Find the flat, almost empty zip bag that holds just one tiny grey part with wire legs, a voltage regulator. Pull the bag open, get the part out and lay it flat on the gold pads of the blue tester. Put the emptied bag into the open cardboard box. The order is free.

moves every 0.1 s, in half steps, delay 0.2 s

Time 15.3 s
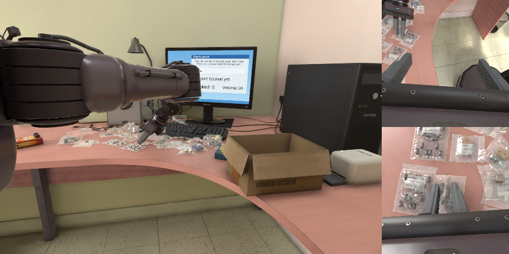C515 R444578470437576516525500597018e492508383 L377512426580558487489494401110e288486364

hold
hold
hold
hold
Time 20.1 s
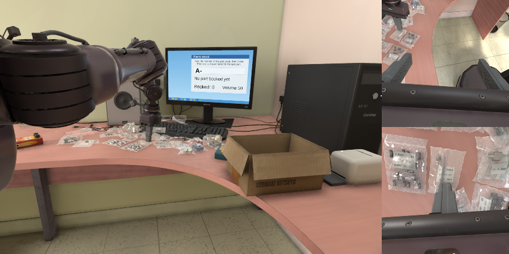C515 R453577470497600501525500597000e464495395 L377512426580558487488494401110e288486364

hold
hold
hold
R501500494
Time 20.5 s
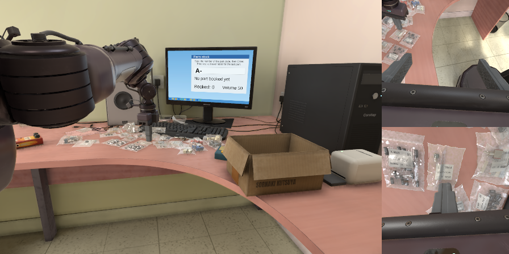C515 R454577470500600500525500597000e459495395 L377512426580558487488494401110e288486364

hold
R503500492
R503500490
hold
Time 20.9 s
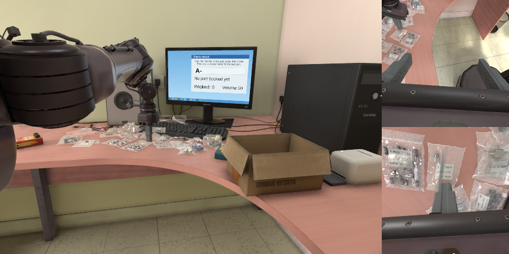C515 R454577470500600500525500597000e460495395 L377512426580558487489494401110e288486364

hold
hold
R497502494500508500500
R495504491500516500500
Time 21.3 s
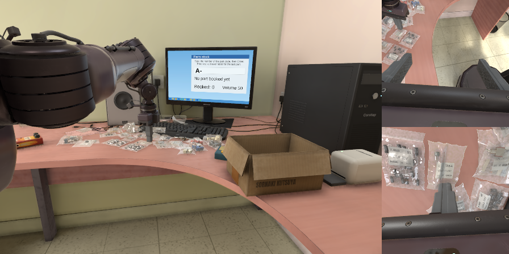C515 R454577470500600500526500597000e460494395 L377512426580558487489494401110e288486364

R495504491500518500500
R495504491500518500500
R497510492
R499516492500504500500
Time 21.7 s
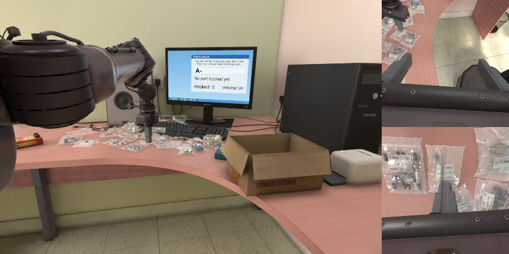C515 R453578469500600500537500593000e460495395 L377512426580558487489494401110e288486364

R501516494
R501518494
R501522494
R500526496
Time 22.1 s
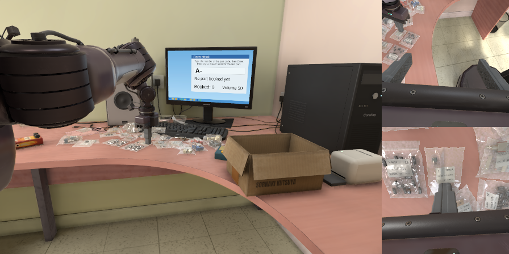C515 R453580469500600500539500592000e461496395 L377512425580558488489495401110e288486364

R501528494
hold
hold
hold
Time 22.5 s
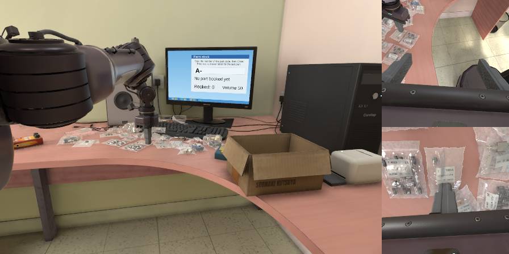C515 R453580469500600501539500592000e460497395 L376512425580558488489495401110e288486364

hold
hold
hold
hold
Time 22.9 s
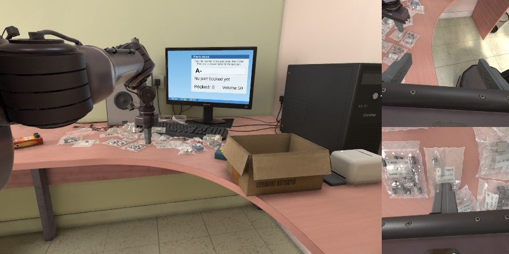C515 R453580469500600501539500592000e460497395 L376512425580558488489495401110e288486364

hold
hold
hold
R501528494
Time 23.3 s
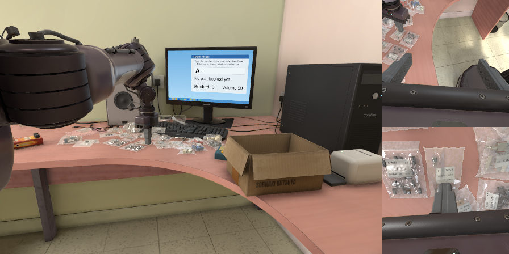C515 R453580469500600501539500592000e460497395 L376512425580558488489495401110e288486364

hold
hold
hold
hold
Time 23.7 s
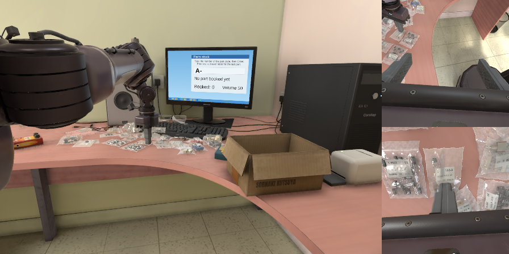C515 R453580469500600501539500592000e460497395 L376512425580558488489495401110e288486364

hold
hold
hold
hold
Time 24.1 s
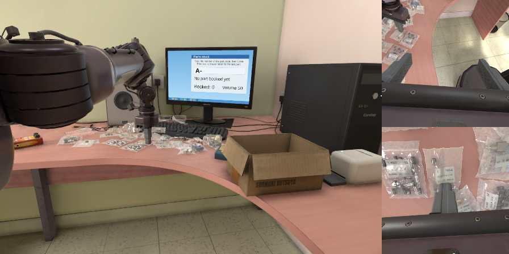C515 R453580469500600501539500592000e460497395 L376512425580558488488495401110e288486364

hold
hold
hold
hold
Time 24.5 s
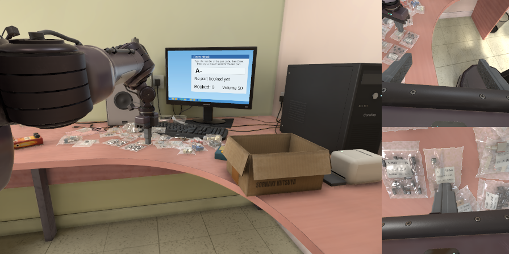C515 R453580469500600501539500592000e460497395 L376512425580558488488495401110e288486364

hold
hold
hold
hold
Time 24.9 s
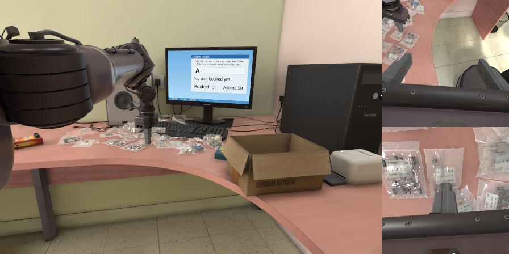C515 R453580469500600501539500592000e460497395 L376512425580558488489495401110e288486364

hold
hold
hold
hold
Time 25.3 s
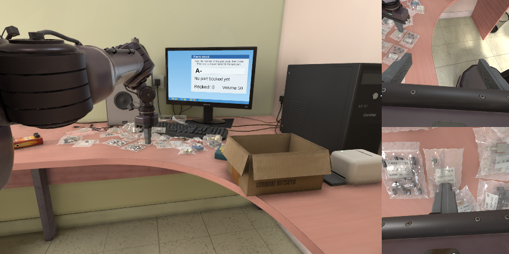C515 R453580469500600501539500592000e460497395 L376512425580558488489495401110e288486364

hold
hold
hold
R503528492498498500510
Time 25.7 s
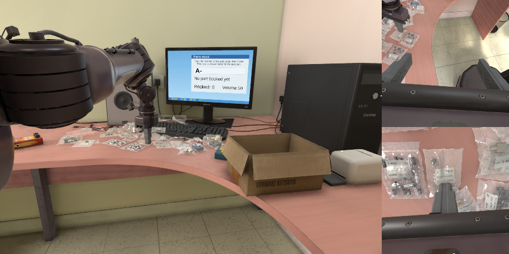C515 R453580469500600501539499592000e460497395 L376512425580558488489495401110e288486364

R501530492498498500515
hold
R501532492498500498522
hold
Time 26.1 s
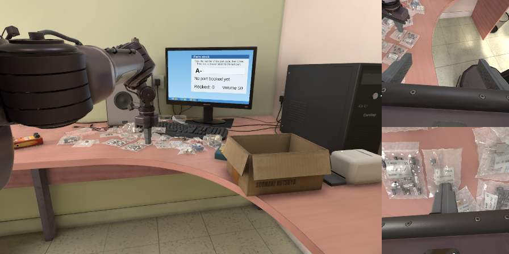C515 R453580470500600501539499592009e461497395 L376512425580558488488495401110e288486364

R501534488496498500511
hold
R501536488
hold
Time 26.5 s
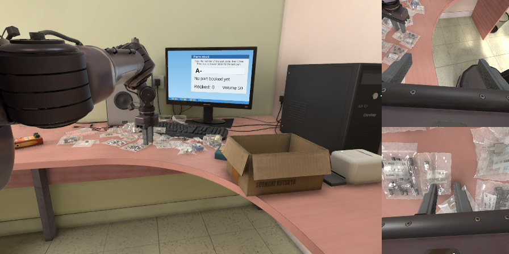C515 R453580470500600501539499592027e460497395 L376512425580558488489495401110e288486364

hold
hold
hold
hold
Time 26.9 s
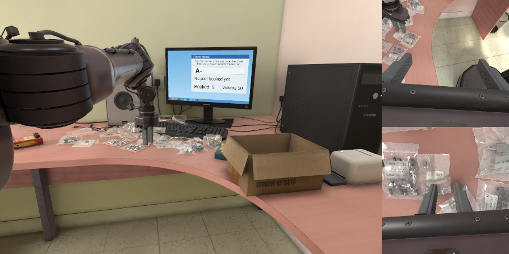C515 R453580469499600500539500592027e460497396 L376512425581558488489495401110e288486364

hold
hold
hold
hold
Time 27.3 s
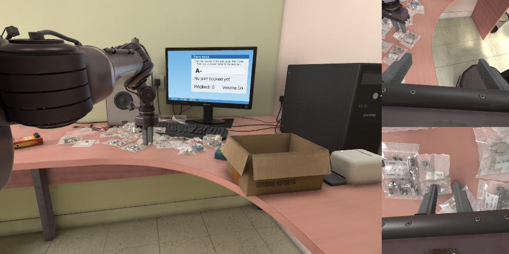C515 R453580469499600500539500592027e460497396 L376512425580558488488495401110e288486364

hold
hold
hold
hold
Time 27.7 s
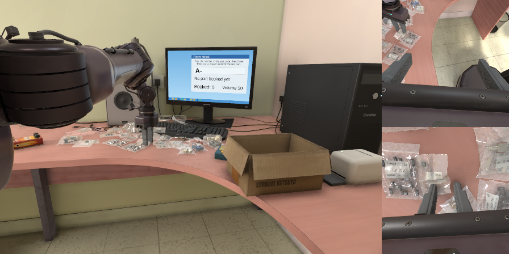C515 R453580469499600500539500592027e460497395 L376512425580558488488495401110e288486364

hold
hold
hold
hold
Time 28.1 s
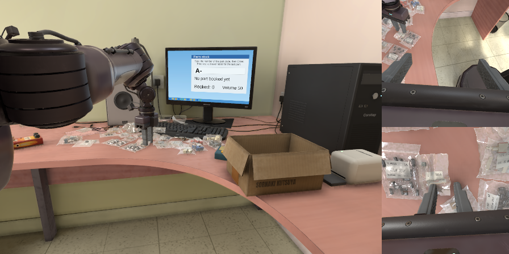C515 R453580469499600500539500592028e459497396 L376512425581558488489495401110e288486364

hold
hold
hold
hold
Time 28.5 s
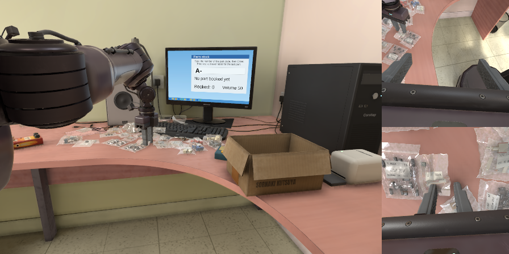C515 R452580469499600500539500592028e459497396 L376512425581558488488495401110e288486364

hold
hold
hold
hold
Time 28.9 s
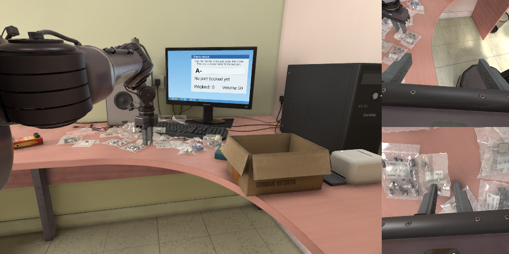C515 R452580469499600500539501592028e459497396 L376512425581558488489495401110e288486364

hold
hold
hold
hold
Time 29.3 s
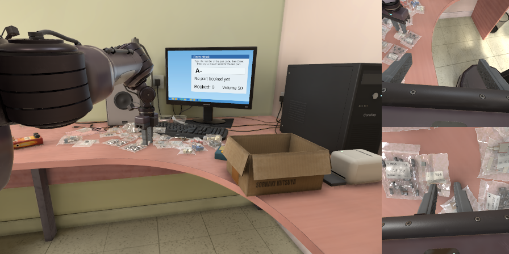C515 R452580469499600500539501592028e459497396 L376512425581558488488495401110e288486364

hold
hold
hold
hold
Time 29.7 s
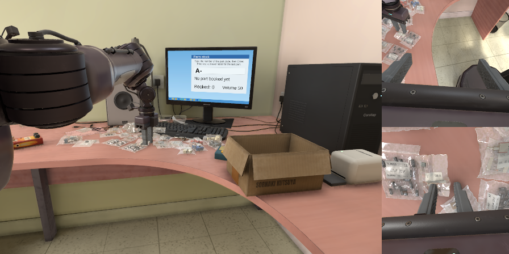C515 R452580469499600500539501592028e459497396 L376512425581558488488495401110e288486364

hold
hold
hold
hold
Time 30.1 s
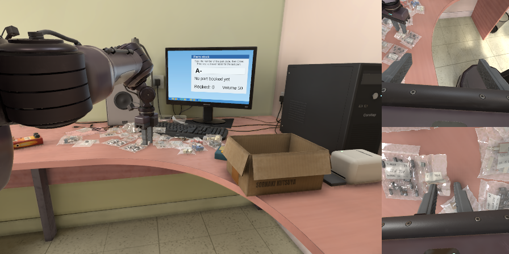C515 R452580469499600500539501592028e459497396 L376512425581558488489495401110e288486364

hold
hold
hold
hold
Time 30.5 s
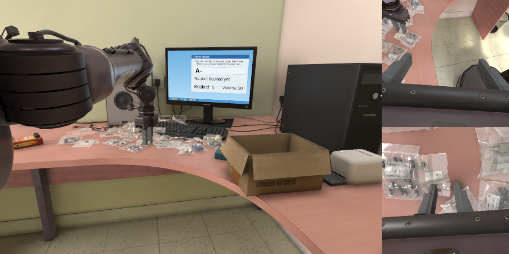C515 R452580469499600500539501592028e459497396 L376512425581558488488495401110e288486364

hold
hold
hold
hold
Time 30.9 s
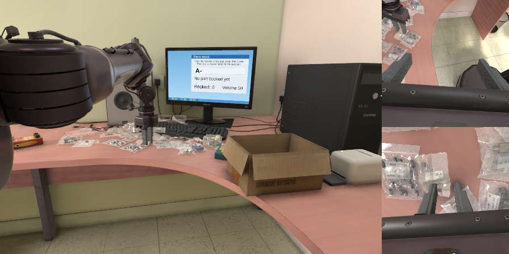C515 R452580469499600500539501592028e459497396 L376512425581558488488495401110e288486364

hold
hold
hold
hold
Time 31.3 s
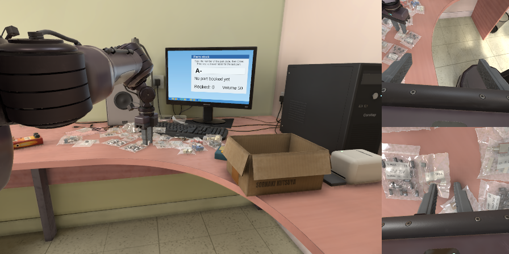C515 R452580469499600500539501592028e459497396 L376512425581558488489495401110e288486364

hold
hold
hold
hold
